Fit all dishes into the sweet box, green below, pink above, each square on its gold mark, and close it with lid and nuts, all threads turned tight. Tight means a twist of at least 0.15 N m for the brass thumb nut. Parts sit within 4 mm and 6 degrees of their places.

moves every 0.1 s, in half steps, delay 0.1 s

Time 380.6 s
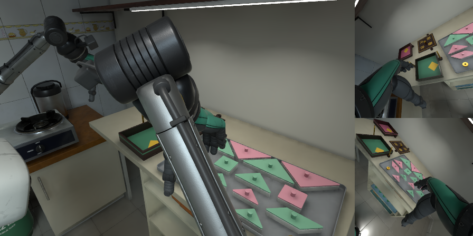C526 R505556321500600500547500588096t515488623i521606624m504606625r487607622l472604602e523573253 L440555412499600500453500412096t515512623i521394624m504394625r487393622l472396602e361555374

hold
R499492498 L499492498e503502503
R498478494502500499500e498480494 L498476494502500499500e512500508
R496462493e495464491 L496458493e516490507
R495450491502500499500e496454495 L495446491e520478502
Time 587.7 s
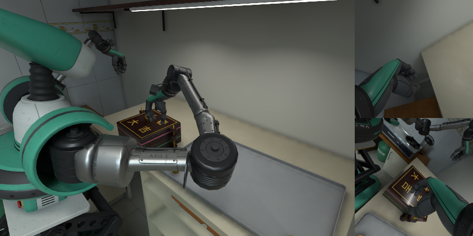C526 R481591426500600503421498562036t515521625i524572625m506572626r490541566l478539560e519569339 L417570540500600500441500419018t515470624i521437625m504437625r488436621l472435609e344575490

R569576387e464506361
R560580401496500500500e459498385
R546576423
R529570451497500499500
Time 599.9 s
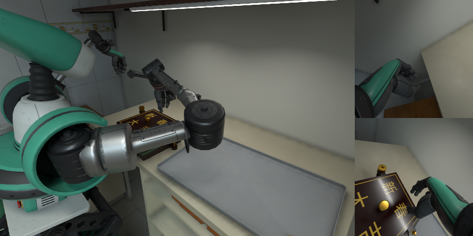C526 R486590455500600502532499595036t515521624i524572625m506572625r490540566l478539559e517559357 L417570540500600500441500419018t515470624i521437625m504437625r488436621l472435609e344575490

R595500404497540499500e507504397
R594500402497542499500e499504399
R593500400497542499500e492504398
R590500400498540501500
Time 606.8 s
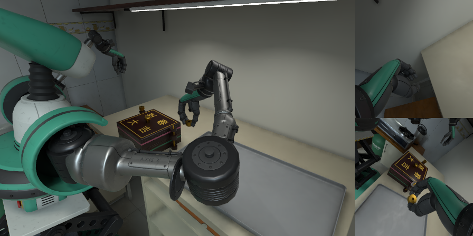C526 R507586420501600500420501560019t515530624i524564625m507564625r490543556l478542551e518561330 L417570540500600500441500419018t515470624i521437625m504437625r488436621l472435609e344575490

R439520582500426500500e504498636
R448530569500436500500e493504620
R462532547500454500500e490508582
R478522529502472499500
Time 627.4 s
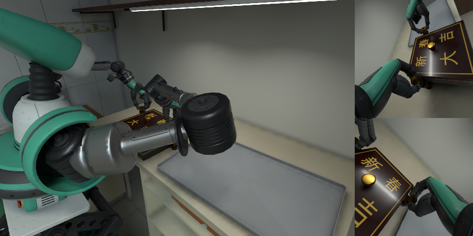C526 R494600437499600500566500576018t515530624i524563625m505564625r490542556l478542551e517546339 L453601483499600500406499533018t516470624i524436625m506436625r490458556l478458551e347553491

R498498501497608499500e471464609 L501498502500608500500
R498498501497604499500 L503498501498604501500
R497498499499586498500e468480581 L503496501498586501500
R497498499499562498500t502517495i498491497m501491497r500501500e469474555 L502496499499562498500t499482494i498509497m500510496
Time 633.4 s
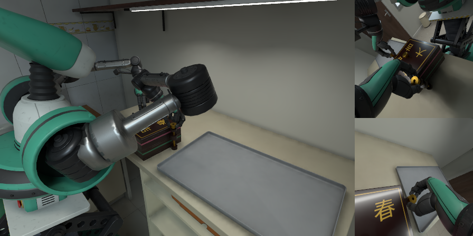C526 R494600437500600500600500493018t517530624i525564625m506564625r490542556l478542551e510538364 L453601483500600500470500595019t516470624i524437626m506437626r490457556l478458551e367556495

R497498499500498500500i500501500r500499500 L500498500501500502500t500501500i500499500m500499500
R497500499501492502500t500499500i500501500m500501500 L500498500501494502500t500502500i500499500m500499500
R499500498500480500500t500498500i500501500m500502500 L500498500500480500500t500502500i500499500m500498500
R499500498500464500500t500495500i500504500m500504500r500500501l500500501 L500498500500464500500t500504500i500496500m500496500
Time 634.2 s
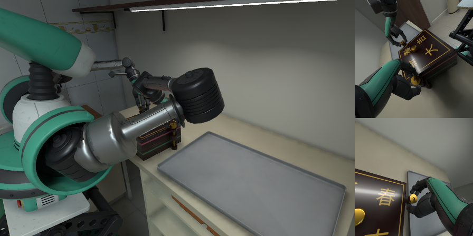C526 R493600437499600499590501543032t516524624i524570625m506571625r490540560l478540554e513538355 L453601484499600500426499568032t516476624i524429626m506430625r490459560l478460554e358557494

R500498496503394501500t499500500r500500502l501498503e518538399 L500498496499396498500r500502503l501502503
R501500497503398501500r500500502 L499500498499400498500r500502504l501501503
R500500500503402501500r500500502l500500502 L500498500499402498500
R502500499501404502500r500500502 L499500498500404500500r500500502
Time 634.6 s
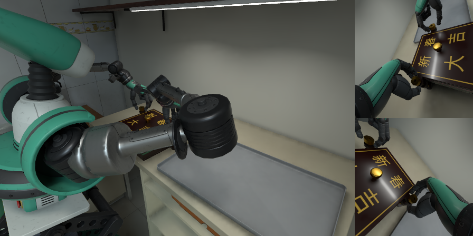C526 R493600437500600499528501596031t515524624i524570626m506570625r490540564l479538558e516548333 L453601483500600499400500491032t515476624i524430626m506430625r490461565l479462558e345554490

R502500499501406502500r500500502l500501501 L501498497500406500500r500499501l500499501e525474504
R503500501501406502500l500501501 L502500499503406501500r500499501
R504500500501404502500 L500500500501404502500l500499501
R504500500501400502500 L500500500501400502500e586454508
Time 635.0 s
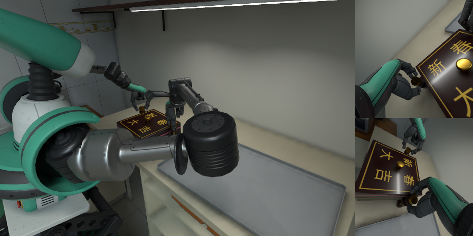C526 R494600437501600499469501595031t515524624i524570626m506570625r490540566l478539559e517553331 L453601483500600499423500436032t515476624i524430626m506430625r490460566l479461559e350550491

R503500501502396503500 L500500500501394502500
R501498502499392503500 L502500499501390502500e614456497
R500500500499394503500t500502500i499496500m500498500 L501502497499394503500t500498500i500504500m500503500
R500500500499412503500t500505500i499494500m500495500 L499500498500414504500t500495500i500506500m500505500
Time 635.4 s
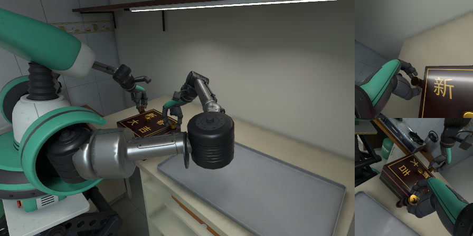C526 R494600437500600500412500548031t515524624i524570626m506570625r490540566l478539559e519558343 L453601482502600499488500401031t515476624i524430626m506430625r490460566l478461560e369542492

R500500500498436501500i500493499 L499500498500436504500i500506500m500505500e564480486
R500498500500466500500t500504500i500494499m500495500 L499498498501464502500t500496500i499506500m500505500
R499498498500488500500t500501500i500498500m501500500 Lt500501500i499506500m500505500
Rt501510497i499495499m500496498r500500499l501500499 Lt500499500i500502500m500501500
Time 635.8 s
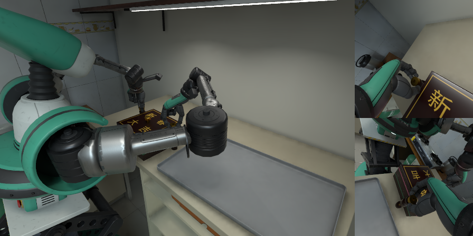C526 R494600437499600501401499510022t515527625i524563626m506566626r490540566l478539559e518560355 L453601483501600500527500404022t515474625i524437626m506436626r490460566l478461560e382538489

Rt502520494i498491497m500491496r500500497l501500497 Lt501489497i499506498m500504498r500500499l500500499
R500500500499504498500t503526490i498488495m499487494 L501500497499504503500t502478494i498510496m500508496r500500497l501500497
R499498498499522498500t502522493i498490497m500489496r500500497l500500497 L499498498501522502500t503472490i498514495m500512494
R499498498500546500500t501517495i499491498m500490497r500500497 L497498499500546500500i498514495r500500497l501499497
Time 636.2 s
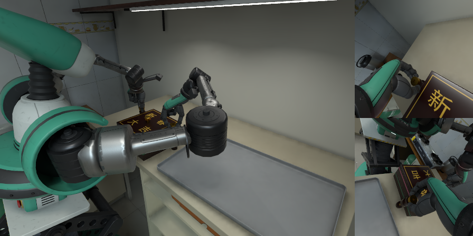C526 R494600437500600500401500513019t515530624i524562625m506565625r490540563l479539557e518560355 L454601483500600500524500403019t515471624i524437626m506436625r490460564l479461558e383538489

R497498499500574500500l500501498 L497498499499574498500i498515495m499513495r500500497e429508509
R497498499500596500500t502520494i499490497m500489496r500500497l501501498e506488418 L497498499500596500500i497514495l500500498
R497498499500606500500t503523492i498489496m500488495l501501498 L498498501500606500500r500500497l500500498
R497500499502608499500t503525490i497488495m499486494r500501497l500501498e495474420 L497498502502608499500
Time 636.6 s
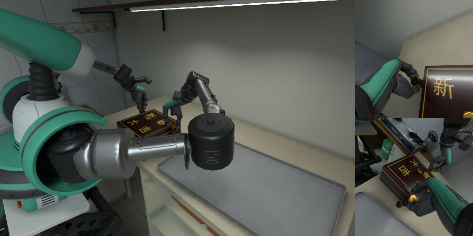C526 R494600437500600499423500564019t515530624i524562625m506565625r490540560l479540554e519559343 L453601482499600500469500405018t516471624i524438626m506437625r490460561l479460555e370540491

R497498499502604499500l500500498 L497498502501604497500t501474490r500499497l500499498
R497498499500598500500t503525491l500501498 L497498502501598497500
R497498499500596500500t503524491r500501499l500501499 L498498504500596500500
R497498499500598500500e493466504 L498496504500598500500r500499498l500499498e460526491
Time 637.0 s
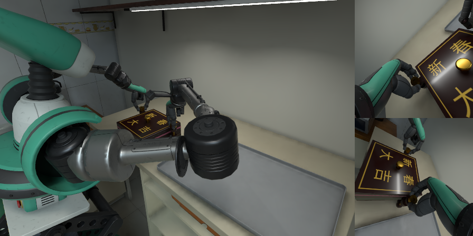C526 R494600437500600499485501599018t515531624i523562625m505565625r490541557l479541551e517554331 L453602483499600500413499450018t516471624i524438626m506437625r490459558l478459553e350549491

R497498499500598500500 L498496504501598497500
R497498499499598498500r499501499 L500496504501596497500
R497498499499598498500 L500496504499596498500m500513494r499498499
R499498498499602498500e488458583 L500496504499600498500e542502517
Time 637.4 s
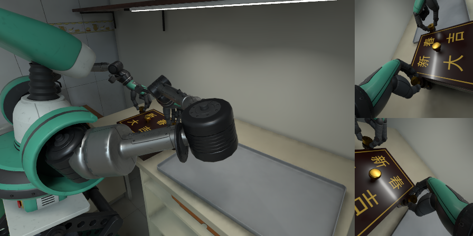C526 R494600437499600500553500585018t515531624i523563625m505565625r490542556l478542551e517548336 L453602483499600501402499518018t516471624i524437626m506437625r490458556l478458551e346554491

R499498498499606498500 L500498504499606498500
R499498498496610498500e473464606 L500498504500608500500
R499498498497604499500 L501496502500602500500t499475491i497515495
R498498497497584499500e468476576 L501496502499584498500
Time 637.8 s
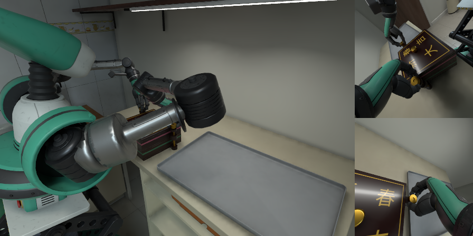C526 R494600438499600501597501525018t517531624i524563625m505565625r490542556l478542551e514541355 L453602483499600500441499581018t516470624i524437626m507436625r489457556l478458551e358555494

R498498497497558499500t500516495i499490497m501491496e471472549 L501496502499558498500t499483495i498510497m499509496
R498498497497528499500t500504499i500498499m500498499 L501496502500528500500t500496499i500503499m500502499
Rt500499500i500501500m500501500 Lt500501500i500499500m500499500
R498498497500496500500t500499500i499502500m499501500 L502498499501496502500t500501500i500499500m500499500
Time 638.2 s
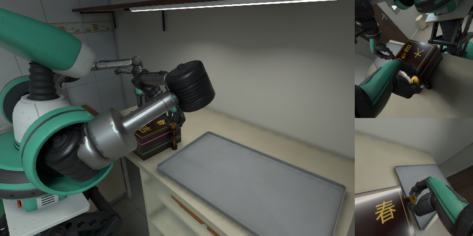C526 R494600438500600500600501491020t517530624i525564625m505566625r490542556l478542551e509537366 L453601483500600500472500596021t516471624i525436626m507435626r489457556l478458551e368555495

R498498497500488500500t500498500m500501500 L500498500500488500500t500502500i500499500m500499500
R498498497500476500500t500498500i499502500m500502500 L500498500500476500500t500502500i500498500m500498500e476496498
R499500498500456500500t500496500i499503500m500504500 L500498500500456500500t500505499i499494499m500495499r500501502l500501501
R499500498500426500500t500497500e522504434 L498498501500426500500t499503500m500496499r501504504l501503503
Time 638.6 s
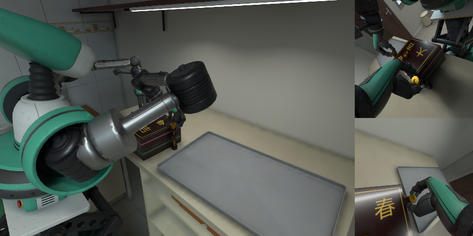C526 R494600437500600500600500504025t517528624i524568626m505569625r490542556l478542551e510537364 L454601483500600500460500592026t516474624i525433626m507433626r489457556l478458551e367555495

R499498498500404500500m500501500 L497498499500404500500i499497499r500501505l500501504
R498498497500394500500t499498500m501499500r500500503l501498502 L496498498500394500500i500501500r500501503l501501503e418492482
R498500497501392502500i501500500r500499504l500499502 L498498497499394498500i500501500m500501500r500499504l500499504
R501500497503398501500r500498507l501498505 L501496497501398497500l501501504
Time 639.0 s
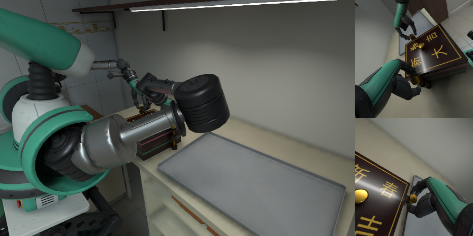C526 R493600437500600499575501566030t516525624i523569626m506570625r490542558l479541552e514540348 L453601483499600500411499545032t516476624i524430625m507429625r490459561l478460555e352554493

R502500499503402501500l500499504e509536423 L499500498499404498500r500499503l501501504
R502498499503404501500t499500500l500499504 L499500498500406500500r500500502e492484493
R502498499502406503500r500500502 L499500498500406500500l500500501
R502498499502408503500 L502498499502406499500r500501501
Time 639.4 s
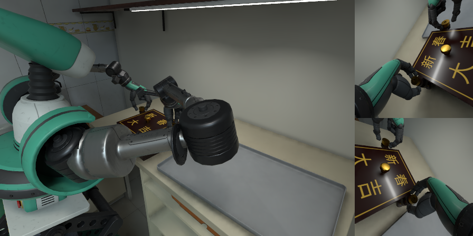C526 R493600437501600499514501599031t516524624i524569626m506570625r490540564l478539557e516547333 L453601483500600499403499477031t516476624i524430625m507430625r490459565l479461559e345553490

R503500501501406502500 L502500499501406502500r500501501e553462508
R503500501501404502500l501500501e512548528 L500498500501402502500
R503500501501398502500r500500501 L500500500501398502500
R503500501501394502500 L502500499501394502500
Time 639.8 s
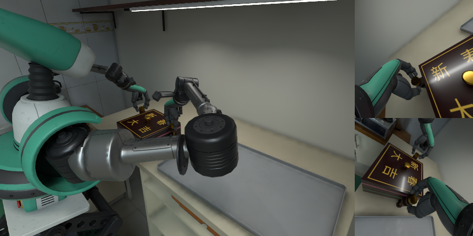C526 R494600436501600500440501580031t515524624i524569626m506570625r490540565l479539559e518557336 L453601483501600499448500415031t516476624i524430625m507430625r490460566l479461559e359543491

R503498501499392503500l500500501e500516583 L502500499501392502500e615458491
R501500502499400503500t500503501i500495500m500495500 L501500497502398503500t499496500i500504500m500504500
R501500502499418503500t500504501i500494500 L499498498502418503500t499495500
R498500501498444501500t500504500i500494500m500495500 L499500498499446503500i500504500m500504500
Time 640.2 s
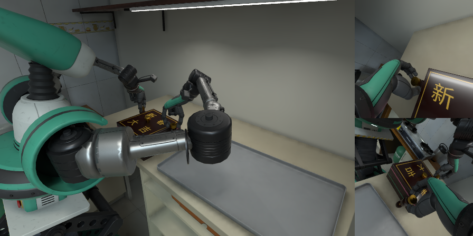C526 R494600437500600501404500528027t515525625i524567626m506567626r490540566l479539559e519560349 L453601482501600500509500400027t515474624i524432625m507433625r490460566l479461559e376538490

R497498499500472500500t500506500i500499500m500499500 L499500498499474503500t500496500i500504500m500504500
Rt500503500 Lt501501500i500504500m500504500
Rt500509497i499494498m500496498l500500499 Li500505500m499500500
Rt501519494i498489497m500490496r500500497l500500497 Lt501491498i499503499m499504498
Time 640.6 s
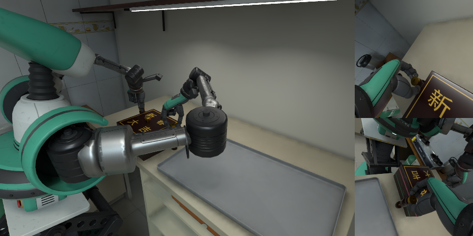C526 R494600437499600501401499510022t515528625i524564626m506566626r490540566l479539559e518561356 L453601482500600500526500404023t514473625i524435626m507435626r490460566l479461559e383538489

R500500500499510498500t503527489i498486495m500486494l501500497e501490490 L499500498500508500500t502480494i498508497m499508496r500500497l501500498
R499498498499530498500t503525491i498488496r500500497 L499500498500528500500t502476492i498511496m500511496
R499498498500554500500t502518494i498492497m500490496r500500497l501501498 L498498501500552500500t502482495i499509497m500508497r500500497l501500497e453502506
R499498498500580500500t502519494i498492497l501501498 L498498501500580500500r500500497
